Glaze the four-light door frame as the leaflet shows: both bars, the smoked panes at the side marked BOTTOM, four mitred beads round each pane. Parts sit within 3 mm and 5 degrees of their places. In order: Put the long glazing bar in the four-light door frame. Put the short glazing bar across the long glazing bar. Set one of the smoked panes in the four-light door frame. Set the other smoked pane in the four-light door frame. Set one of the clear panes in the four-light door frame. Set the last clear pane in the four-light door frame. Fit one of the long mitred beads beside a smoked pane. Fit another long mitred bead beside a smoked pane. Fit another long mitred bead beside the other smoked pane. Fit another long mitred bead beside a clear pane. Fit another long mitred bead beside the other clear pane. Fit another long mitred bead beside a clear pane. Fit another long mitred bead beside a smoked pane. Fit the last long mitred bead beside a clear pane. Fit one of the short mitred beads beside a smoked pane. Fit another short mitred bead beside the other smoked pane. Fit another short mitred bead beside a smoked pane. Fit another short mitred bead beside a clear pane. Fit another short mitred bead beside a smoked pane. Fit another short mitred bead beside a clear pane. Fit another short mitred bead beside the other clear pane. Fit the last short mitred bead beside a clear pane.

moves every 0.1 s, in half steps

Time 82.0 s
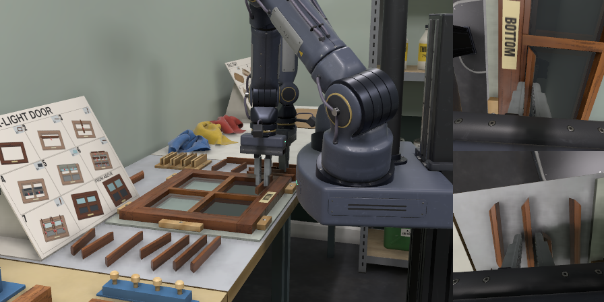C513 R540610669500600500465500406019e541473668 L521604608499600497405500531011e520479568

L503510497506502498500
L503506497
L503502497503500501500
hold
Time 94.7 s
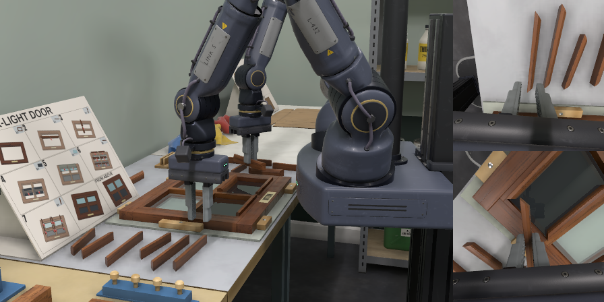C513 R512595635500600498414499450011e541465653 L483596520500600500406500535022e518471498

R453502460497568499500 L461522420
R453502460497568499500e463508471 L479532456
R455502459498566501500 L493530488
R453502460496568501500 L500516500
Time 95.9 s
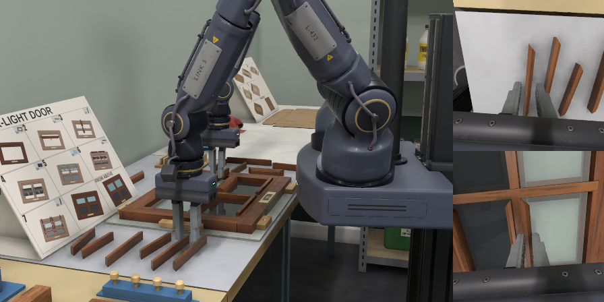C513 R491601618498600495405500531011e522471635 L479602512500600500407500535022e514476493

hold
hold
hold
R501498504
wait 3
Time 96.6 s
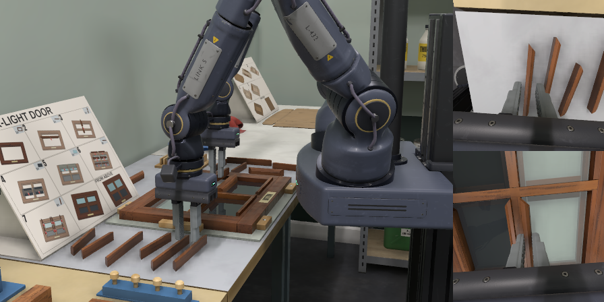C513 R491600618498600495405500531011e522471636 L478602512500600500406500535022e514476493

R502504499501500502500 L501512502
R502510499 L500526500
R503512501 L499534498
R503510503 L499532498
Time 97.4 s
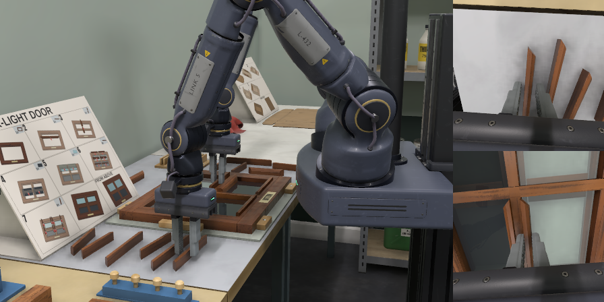C513 R491605618498600500405498531011e519473630 L478610511500600500406500535022e508481494

hold
hold
hold
R503500501500500500510 L503498501501500502478
R503500501500500500506
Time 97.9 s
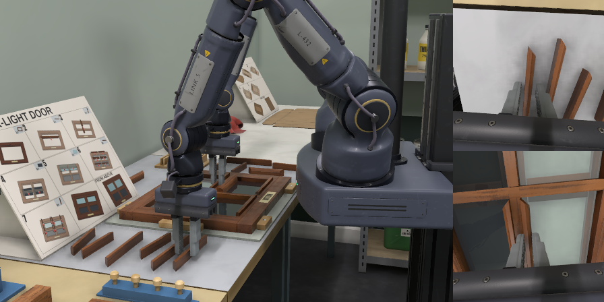C513 R491605618499600501405499531011e518474629 L478610512500600500407500535022e508481494

L503500501500500500500
hold
hold
hold
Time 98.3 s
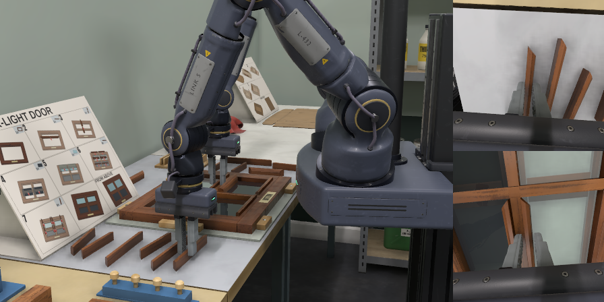C513 R491605618499600501405499531017e518474629 L478610512500600500406500535011e508481494

R502488499 L500490500
R502470499 L500476500
R508454514500498500505 L501452504
R516448541500494500500e550468554 L504426511
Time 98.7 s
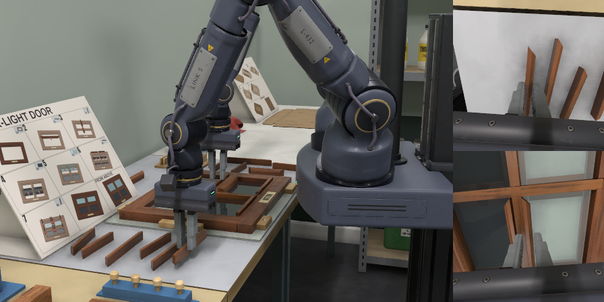C513 R492600619499600501405499531017e522470631 L478605512500600500406500535011e512478493

R526458574500478500500 L503424542
R535480598500458500500 L502454585500498500500
R536496608500440500500 L500484620498498501500
R536502606500434500500 L501500632496498501500
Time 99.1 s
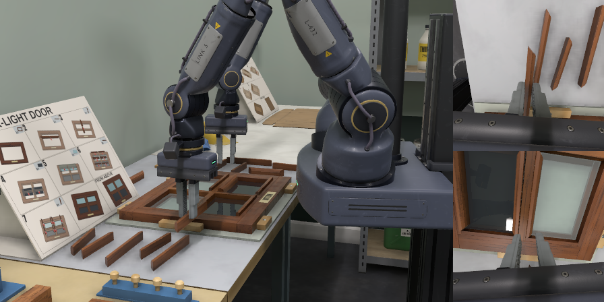C513 R498595636499600500400499505022e533467647 L478595527499600499406500535011e515472500

R536502600500430500500 L501504634496498501500
R536500600502428499500 L502506636498496501500
R535500598502430499500 L501504632498496501500
R535500598502430499500 L501504634498496501500
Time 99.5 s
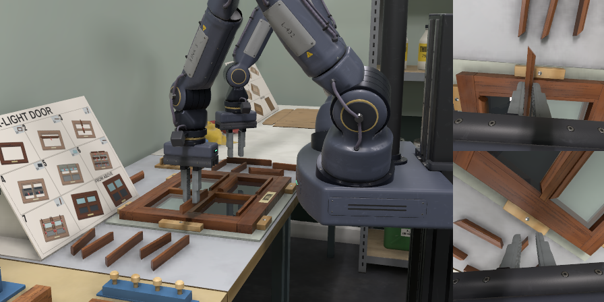C513 R505595657499600500410499457022e542468661 L478596554499600497405500532011e507475518

R536500600502428499500 L502504625496498501500
R535500598502428499500 L502508608
R536500602502428499500 L501512577
R537500604500430500500 L501520542
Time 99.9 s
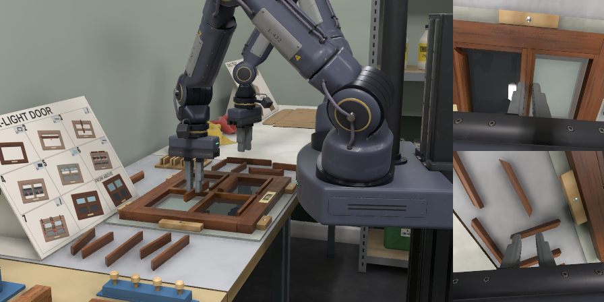C513 R511596678499600500442499419022e552470671 L478598577499600494405500531011e503479535

R536504602500440500500 L500518517
R533514594502460499500 L501510504
R526524569502478499500
R516532537 L500500496
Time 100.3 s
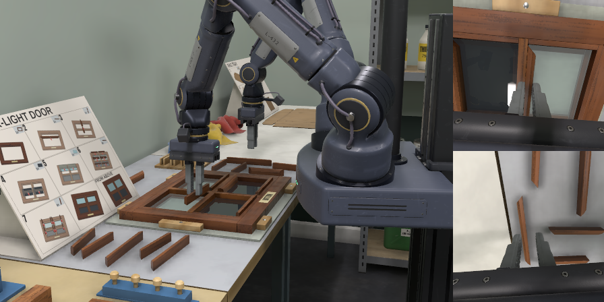C513 R518599697499600500469500405022e557474678 L478600579498600495405500531011e502481538

R505526509
R502514499
hold
R501498497
hold
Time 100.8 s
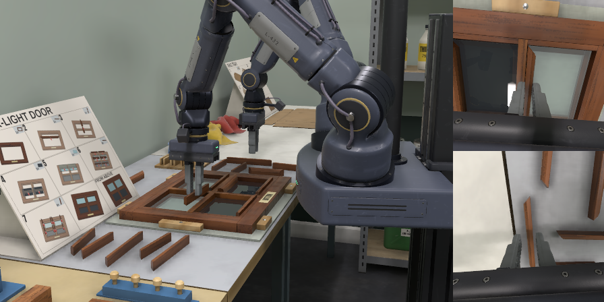C513 R518603698499600500470500405022e555476681 L478600579498600495405500531011e501481537

hold
hold
R502498495 L503498497
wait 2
L501500497
hold
R501500497
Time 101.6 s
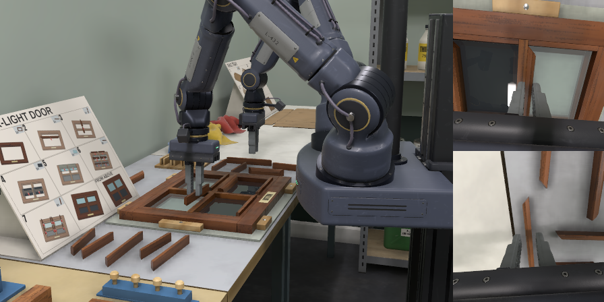C513 R518603698499600500470500405022e555476680 L478600579498600495405500531011e501481537

R501512497 L502504499501500504500
R499524498e489520517 L500510500502500506500
R500532500 L501512502
R502532499 L503510503503500501500
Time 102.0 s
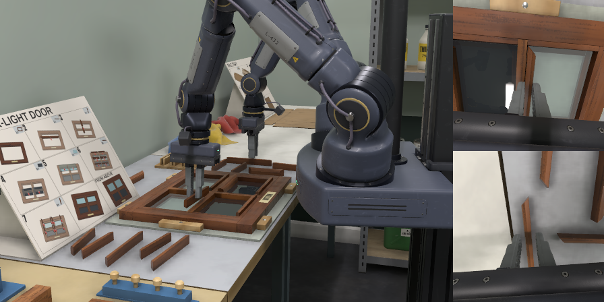C513 R518607698499600500470500405022e553479683 L478602579496600496405498531011e502481539

R501520497 L503508501504500500500
L503508497508500499500
L503510497507500497500
L503510497506500498500
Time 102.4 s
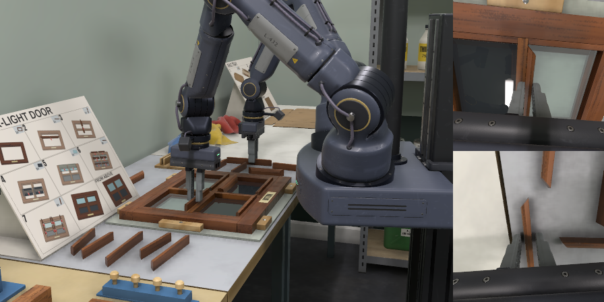C513 R518610698499600500470500405022e552481684 L478604579497600500405497531011e500482537

hold
L503502497
hold
hold
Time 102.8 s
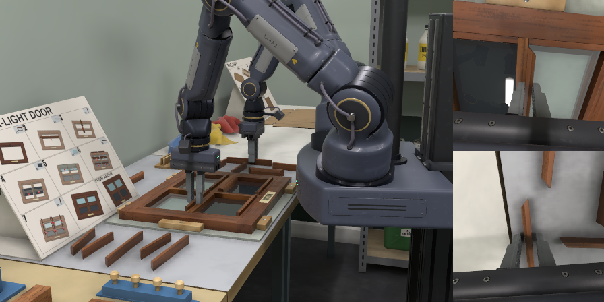C513 R518610698499600500470500405022e552481684 L478605579497600501405497531011e500483537

R502498499500500500478 L501500497500500500510
L501500497500500500506
hold
R501498497
hold
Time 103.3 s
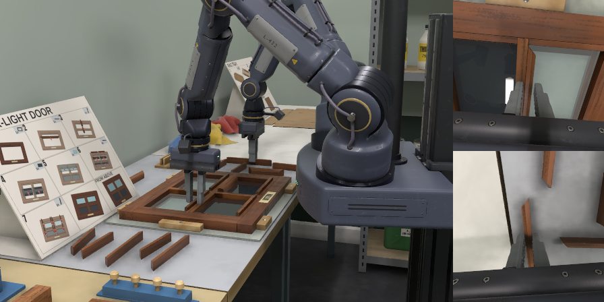C513 R518610698499600500470500405011e552481684 L478605579497600501405497531017e500483537

hold
R501496497 L503496497
R501480497 L503480497
R500460496 L500462494500500500505
R496432489 L496450467
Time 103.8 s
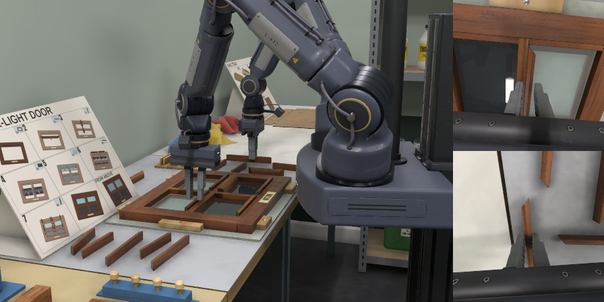C513 R518606698499600500470500405011e554479682 L478602579497600501405497531017e501481535

R486416473500504500500 L491450431500502500500
R459438436500522500500 L486468390500504500500
R439476406499542498500 L481490364499506498500
R430498394497560497500 L479502348499506498500
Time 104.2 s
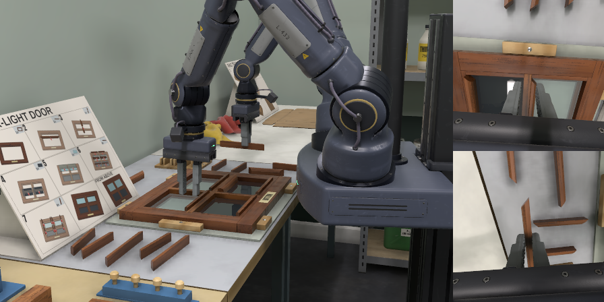C513 R510595686500600500456500410011e553471674 L475595559498600501406498533022e506476518

R435502403497568499500 L480502351499506498500
R439502406496572501500 L481500349499506498500
R439502407496572501500e443506468 L481502353499506498500
R439502407497572499500e442508464 L482508366
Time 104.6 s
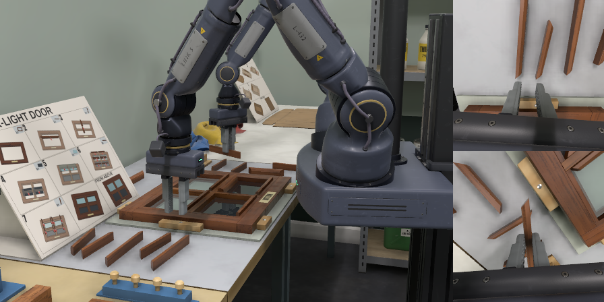C513 R497595667500600498419499442011e541472667 L471596528499600501407499538022e511476499

R438502408497572499500e438508455 L486516388497504499500
R438502408497572499500e439506446 L491528431
R438502408496574501500e441508441 L497536469
R438502408496572501500e444508436 L502524493
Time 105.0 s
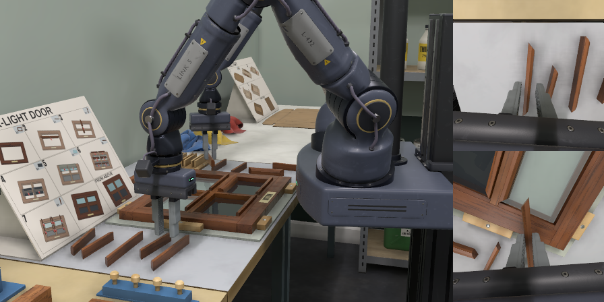C513 R484596648500600496401499489011e529473657 L468601512500600500408500539022e511480491

R437502406498570501500e444512431 L503508501
R439504407497556499500e447516432
R445508416498538501500e453520439
R462514444498518501500
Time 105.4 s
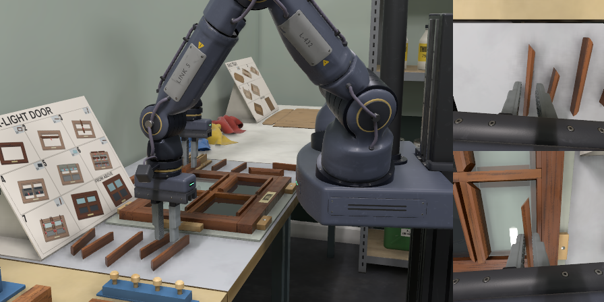C513 R471597629498600495404500529011e518476643 L469602512500600500408500539022e510480492

R481520471
R495516491 L503498501
hold
hold
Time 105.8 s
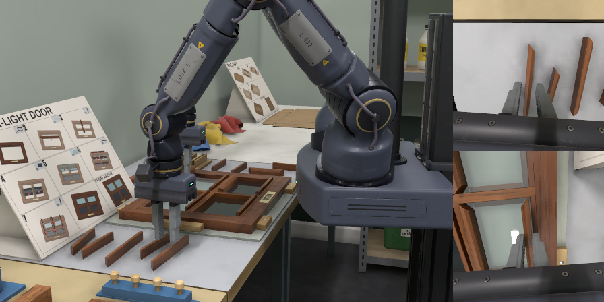C513 R468600625498600495405500531011e515479640 L469602512500600500408500539022e510480492

hold
hold
hold
R501498504 L501498502
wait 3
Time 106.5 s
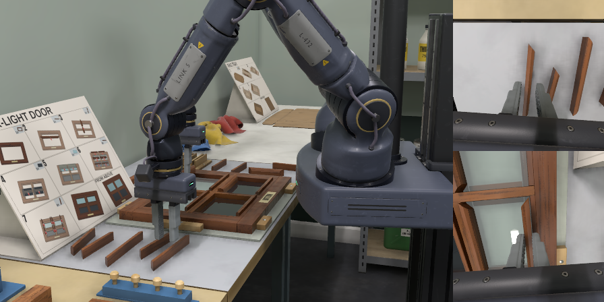C513 R468600626498600495405500531011e515479641 L468602512500600500408500539022e510480492

R502506499 L503514501
R501510497 L502528499
R502512499 L500536500
R503508503502500499500 L499532498
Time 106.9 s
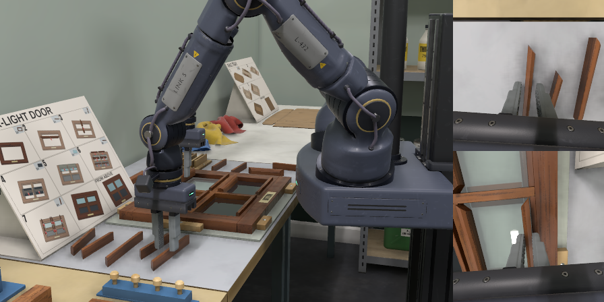C513 R468602625498600495405500531011e514480640 L468608512500600500408500539022e507483492

R503508503504500499500 L500518500
R501510502508500499500
R500512500508500499500
R500510500506500498500
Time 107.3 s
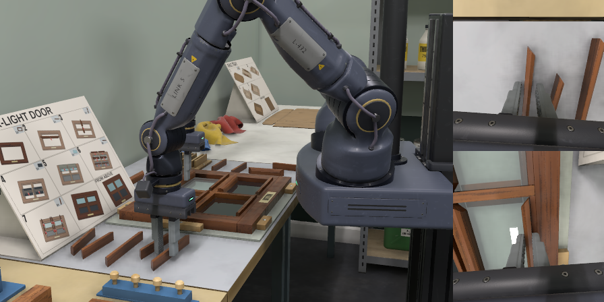C513 R468605625499600500405500531011e512481637 L468610512500600500408500539022e505485492

R500506500
hold
R503500501
hold
R503500501500500500510 L503500501500500500478
R502498499500500500506
hold
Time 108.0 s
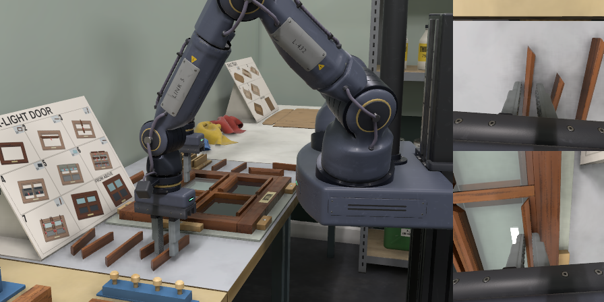C513 R468605625500600500405500531011e511482636 L468610512500600500408500539022e505485492

L502498499
hold
hold
R503496501 L503494501
